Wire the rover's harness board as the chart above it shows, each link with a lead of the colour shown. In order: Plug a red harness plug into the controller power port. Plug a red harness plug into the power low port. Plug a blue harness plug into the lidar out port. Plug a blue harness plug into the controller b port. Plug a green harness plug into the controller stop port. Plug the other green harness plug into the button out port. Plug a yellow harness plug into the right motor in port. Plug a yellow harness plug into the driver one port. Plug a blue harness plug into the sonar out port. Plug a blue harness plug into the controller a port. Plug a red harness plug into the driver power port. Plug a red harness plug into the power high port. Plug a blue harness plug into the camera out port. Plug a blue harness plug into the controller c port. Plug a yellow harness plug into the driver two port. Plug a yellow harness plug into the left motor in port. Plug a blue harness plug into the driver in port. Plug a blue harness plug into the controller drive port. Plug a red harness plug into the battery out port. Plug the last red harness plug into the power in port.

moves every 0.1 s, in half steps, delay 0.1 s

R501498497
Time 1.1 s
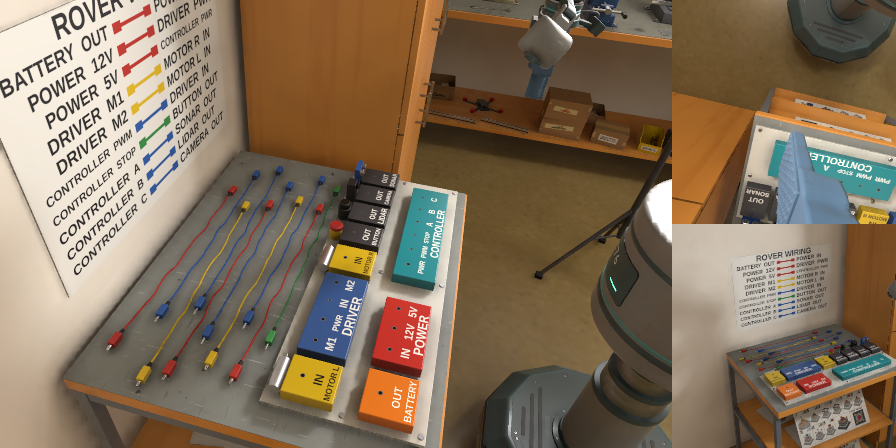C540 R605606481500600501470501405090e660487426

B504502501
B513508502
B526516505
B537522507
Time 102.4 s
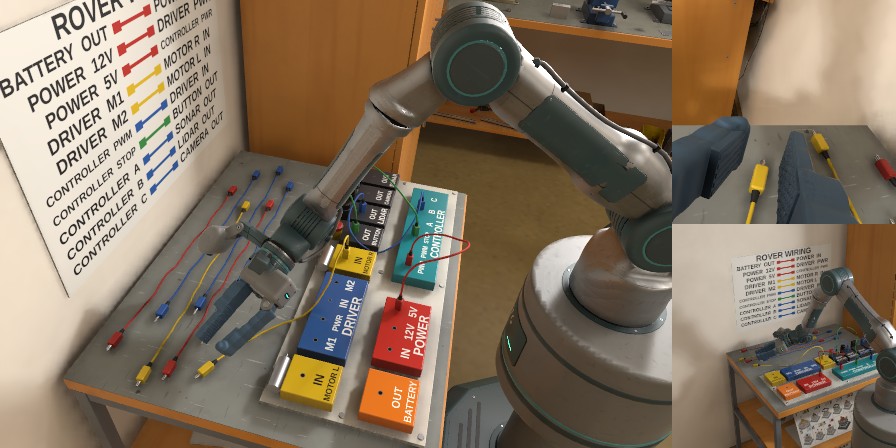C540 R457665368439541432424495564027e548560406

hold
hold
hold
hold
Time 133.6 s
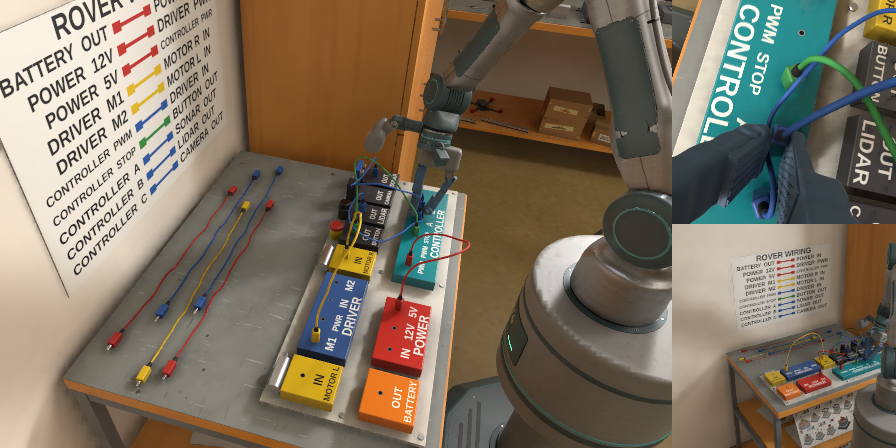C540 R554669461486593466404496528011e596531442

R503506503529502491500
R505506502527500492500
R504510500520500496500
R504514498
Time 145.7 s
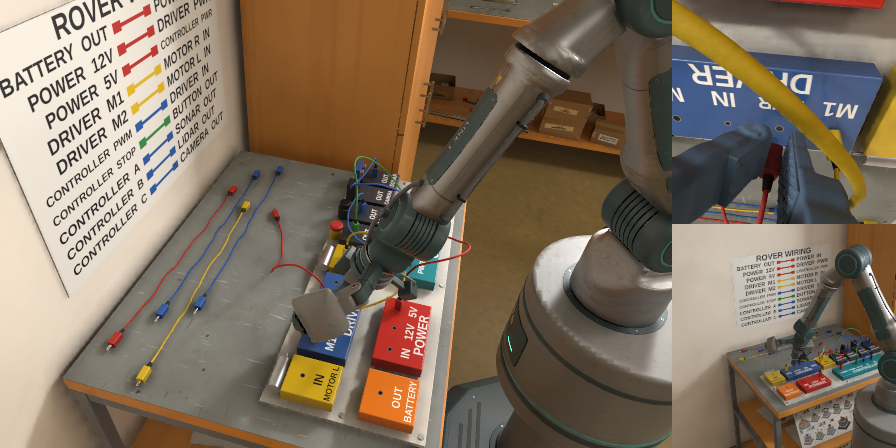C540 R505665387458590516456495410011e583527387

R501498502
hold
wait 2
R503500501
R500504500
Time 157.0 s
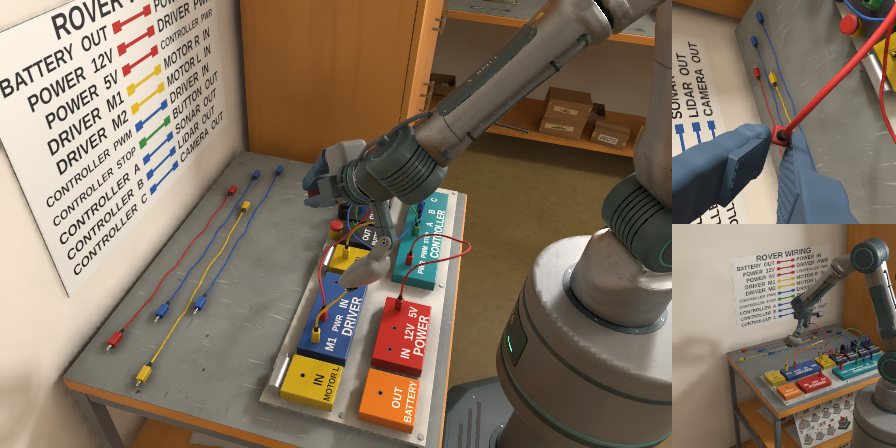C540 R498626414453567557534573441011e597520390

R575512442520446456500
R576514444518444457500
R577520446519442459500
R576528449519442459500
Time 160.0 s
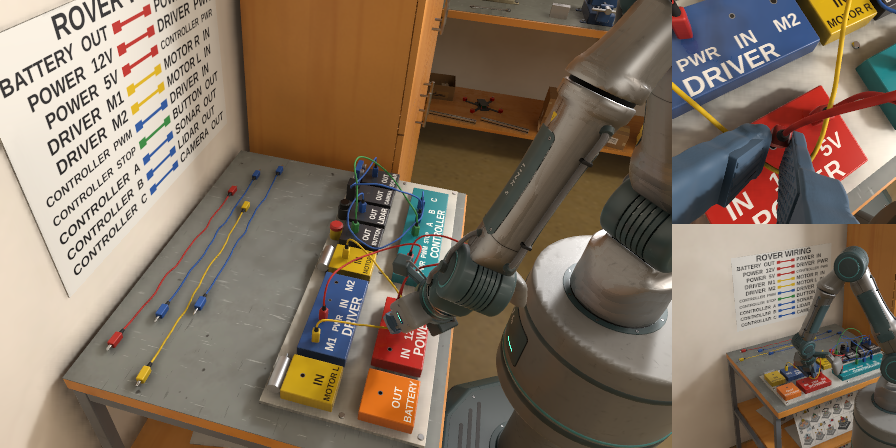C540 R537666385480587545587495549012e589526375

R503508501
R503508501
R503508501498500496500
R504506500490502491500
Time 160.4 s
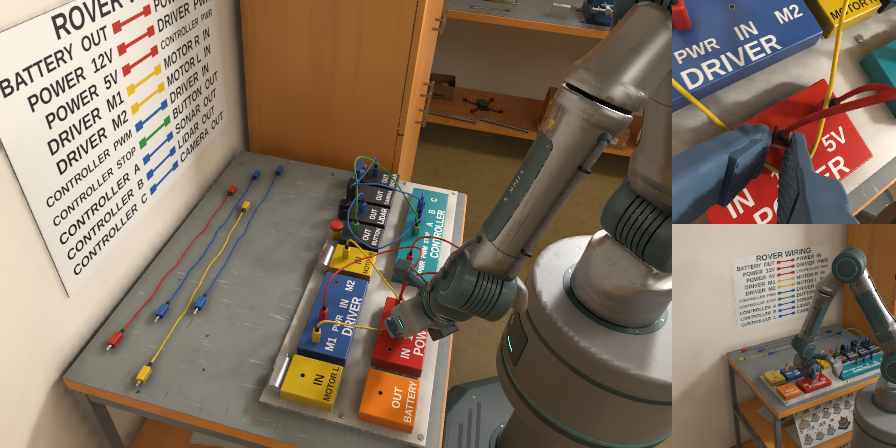C540 R537668384480587545587495549011e587527374

R504506498482502488500
R505504498477502488500
R505506498477500488500
R505506498476500486500
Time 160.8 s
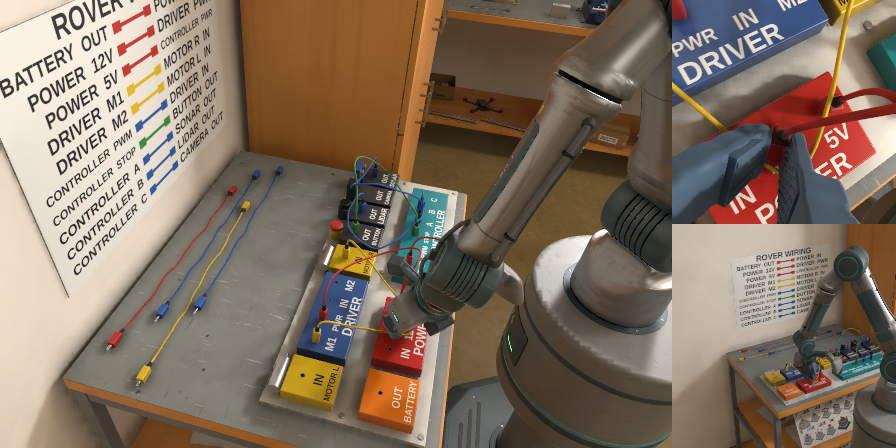C540 R537669384487593534587495548011e588526379

R505506496476502485500
R505506496474502485500
R505508496477502488500
R504512498486500493500
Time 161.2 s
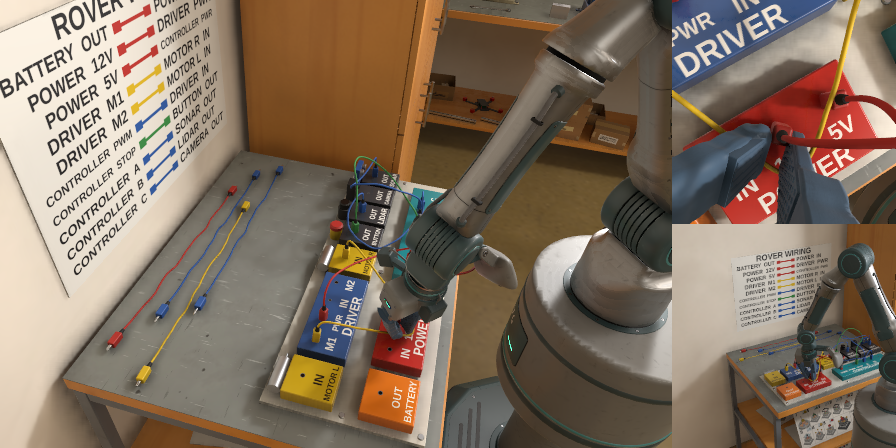C540 R538669383496598518587494549011e588525385

R502516499
R502514499
R502514499
hold
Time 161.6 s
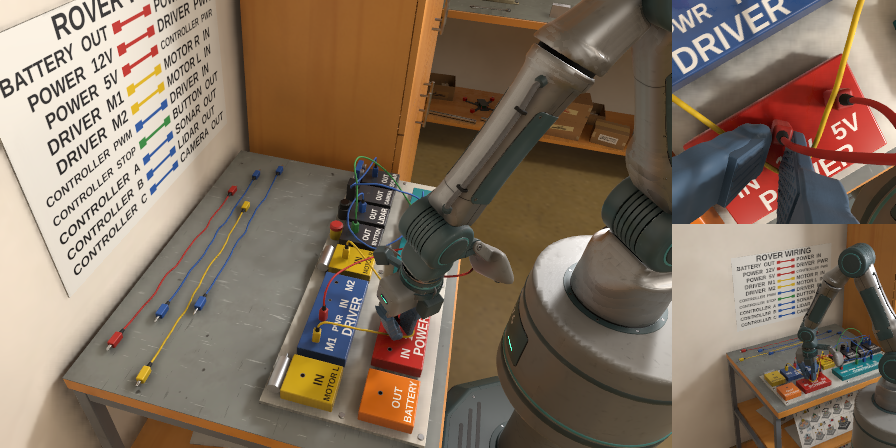C540 R538670383498599515587495548011e587525385

hold
R503506501
R503500501497500499510
R503498501497500499509
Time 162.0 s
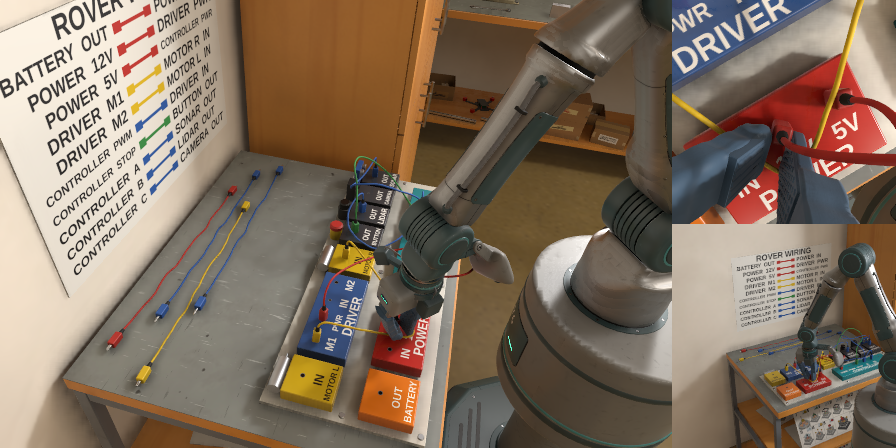C540 R538670383498599515587495549011e587525385

R503498501500500500500
hold
R504496498
R508488494
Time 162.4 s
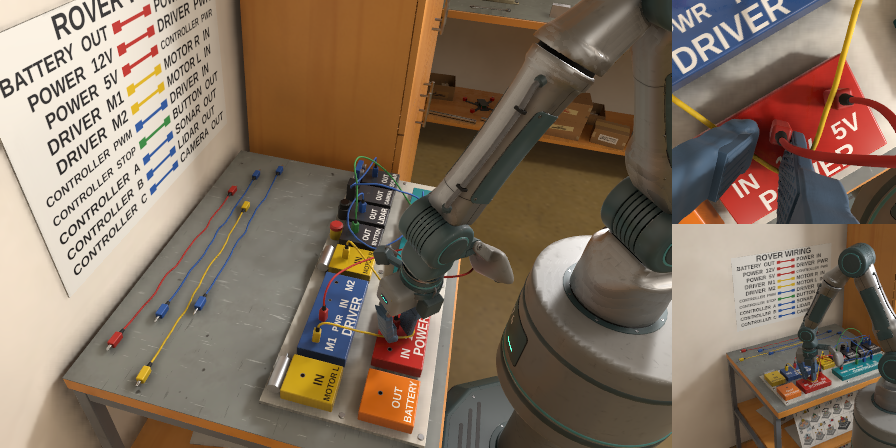C540 R538670383498599515587495548020e587525385

R515478489498498501506
R517460484498496505500
R515444480498492510500
R514416476500488515500
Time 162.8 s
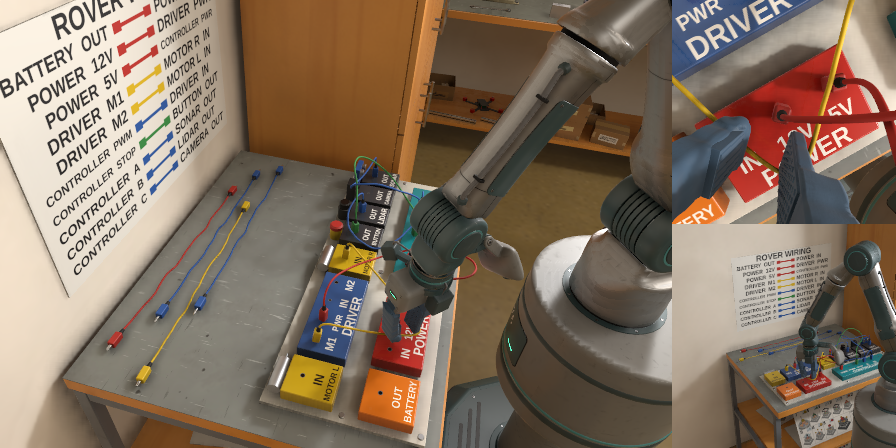C540 R540662379493599513586499551026e597521386

R512394482503486521500
R497386508504492524500
R483392540505504522500
R467418578513516514500
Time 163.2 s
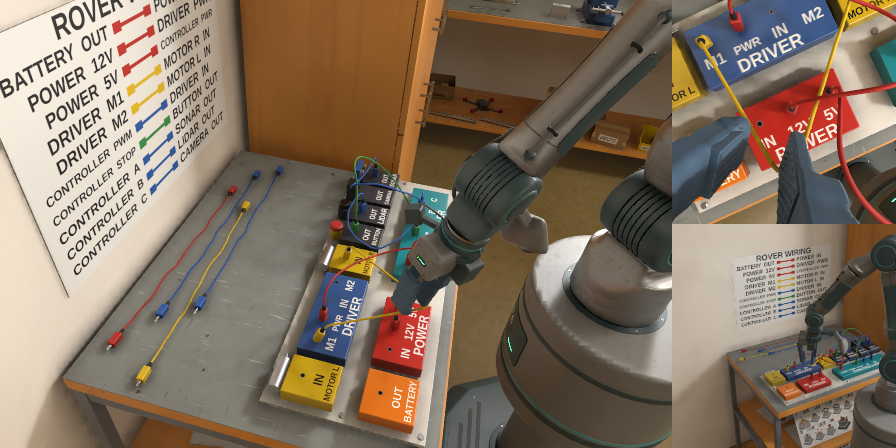C540 R538640381476596516583512555026e620514393

R452446604518522505500
R437472620522526499500
R437486624524528496500
R440490625529526496500
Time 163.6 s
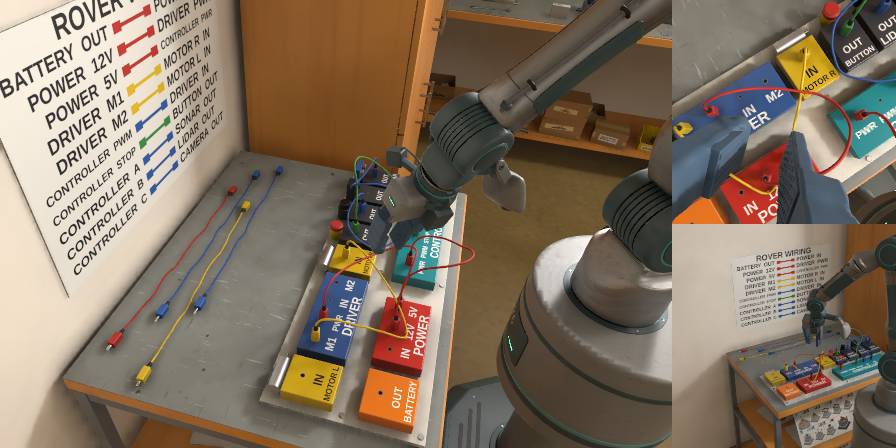C540 R527633405480592533591505541026e614515394

R440490625531524495500
R440494625531524495500
R440496625532522494500
R442500625533520496500
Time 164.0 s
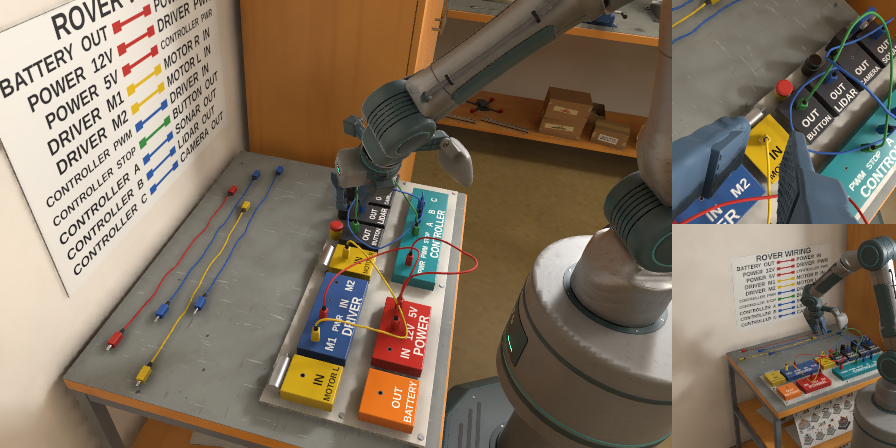C540 R514632431492584553597494525026e595521397

R442504625533520496500
R443508622531520497500
R442512620531520497500
R442516620532518499500
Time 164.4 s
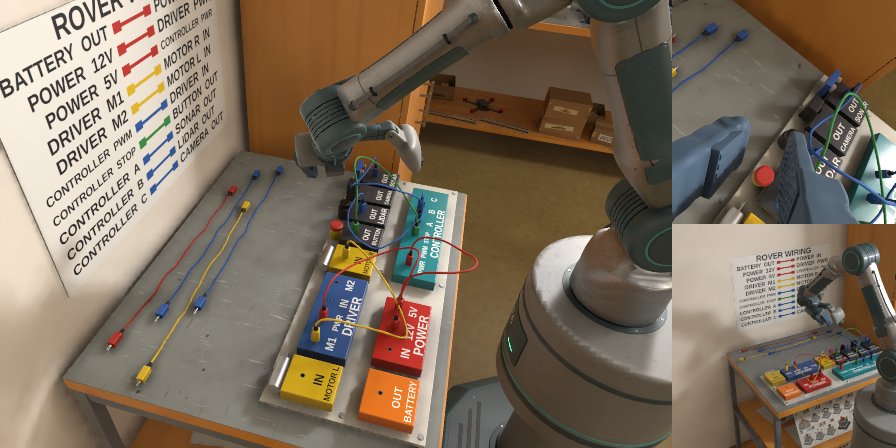C540 R502634456504571570599486508026e575532403

R442518620533516501500
R444520619532516503500
R443522617531516506500
R444528615529516507500
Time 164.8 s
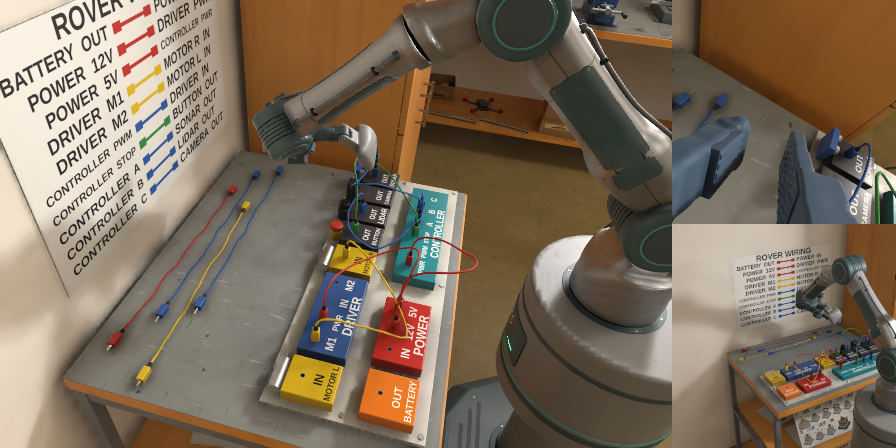C540 R491638478513557581599486494026e561544410

R444536610526514508500
R449554602522512510500
R457572589519510509500
R469590568513506505500
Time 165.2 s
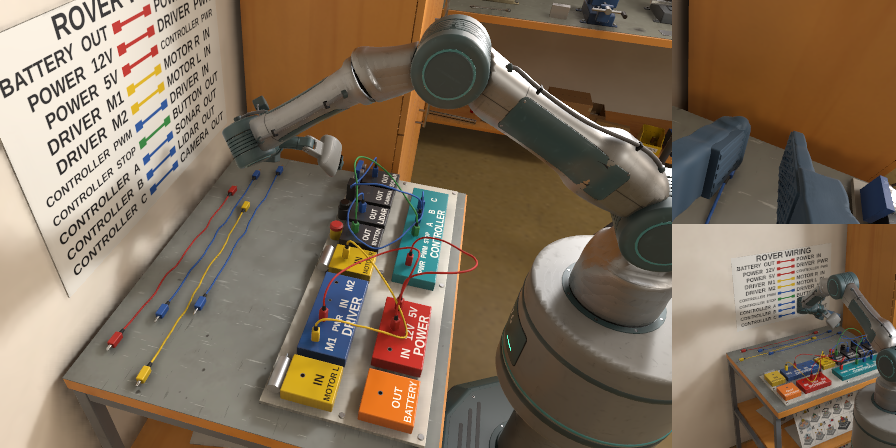C540 R479650503521543588598494479026e543574423

R479598547506504504500
R489584525
R496562511
R502532504502498499500
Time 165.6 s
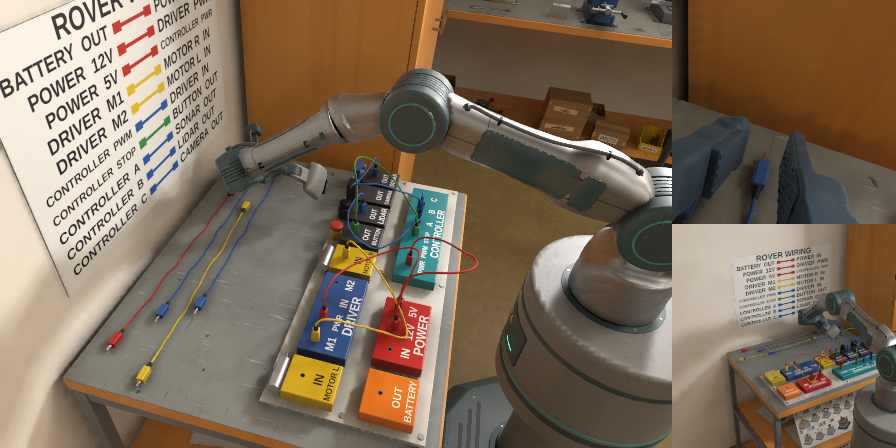C540 R475667509523541588597496477026e539590427

hold
hold
hold
hold
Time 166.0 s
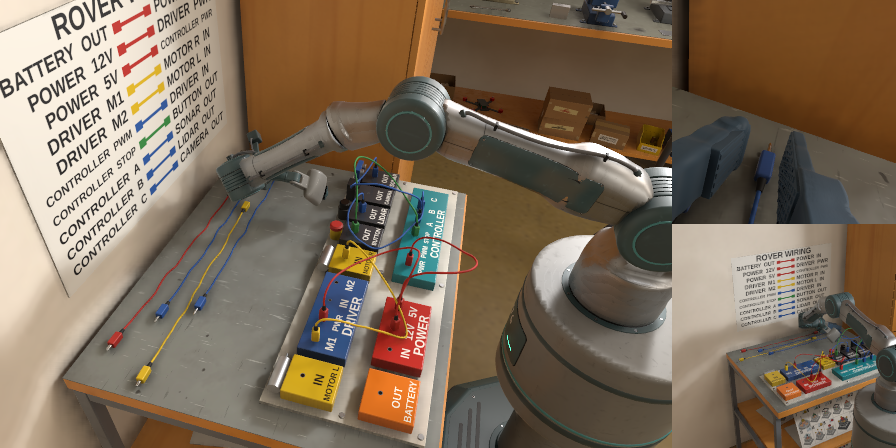C540 R475669510522541589597496477026e538593427

hold
R501498497
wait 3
R502504505500500500494
R504512509
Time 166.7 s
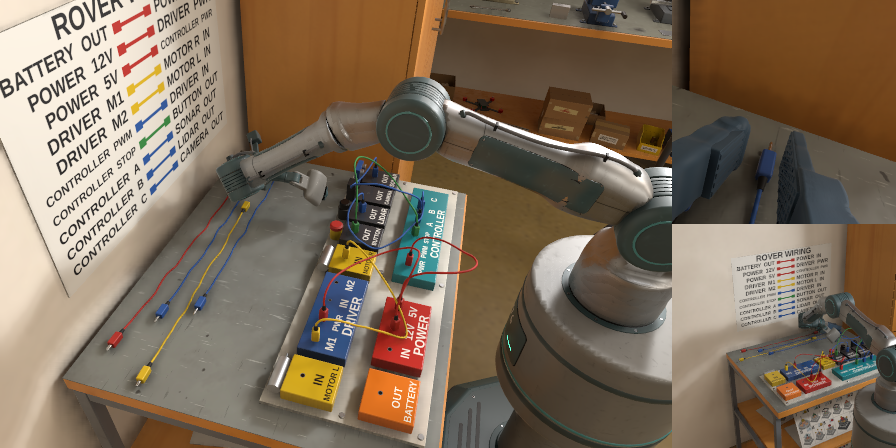C540 R475670510522541589597496478026e538593427

R505514511
R504512509
R504512505
R503512501
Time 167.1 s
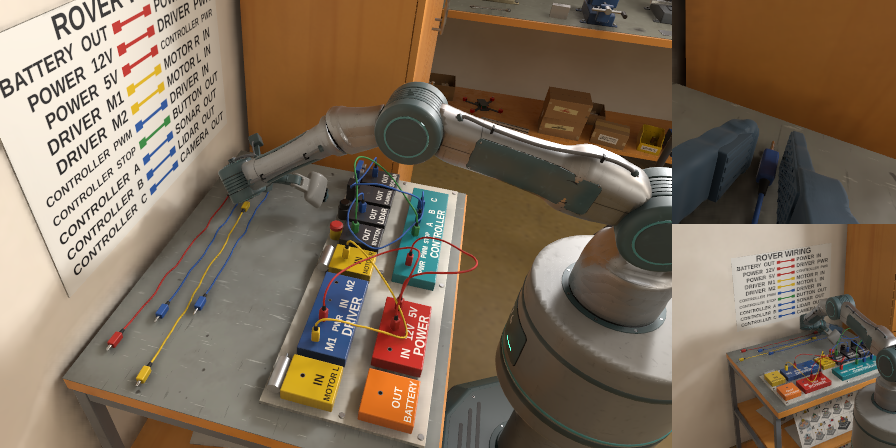C540 R476674512523541588597495477020e538597429

R500510500
R500506500
hold
R501498497
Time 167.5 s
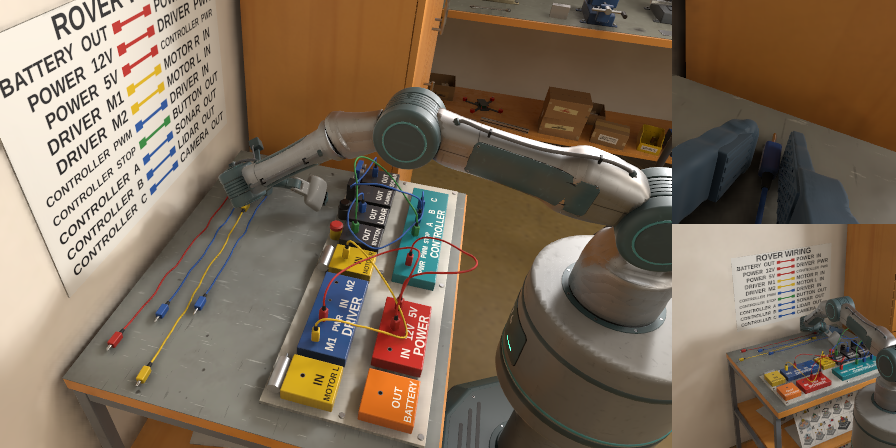C540 R476676512522541589597495477020e537598429

R501498497500500500480
hold
hold
hold
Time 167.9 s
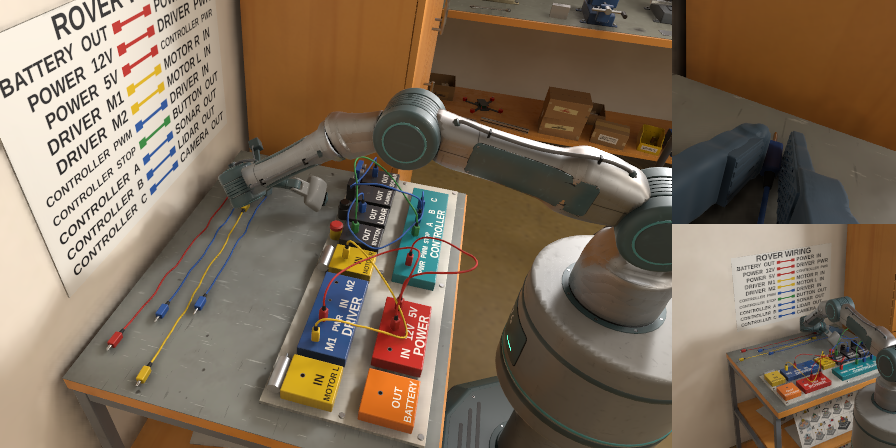C540 R476676512523541589597495477012e537599429

R502494499
R502484499
R501470497
R500460491
